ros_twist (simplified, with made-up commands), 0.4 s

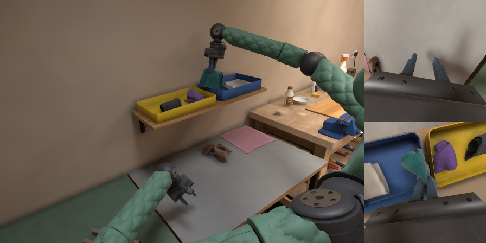R 961 -208 521, 0 24 -97, 0 97 24, 10. L 630 222 81, -2 -47 -88, 5 88 -47, 42. Camera -49 678 856, 75 -50 -43, -57 -82 -6

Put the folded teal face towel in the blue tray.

right_twist: {linear: {x: 0.000, y: -0.067, z: -0.038}, angular: {x: 0.15, y: 0.00, z: 0.00}}
right_gripper: {position: 0.008}
left_twist: {linear: {x: 0.000, y: -0.001, z: 0.000}, angular: {x: 0.00, y: 0.00, z: 0.00}}
left_gripper: {position: 0.042}
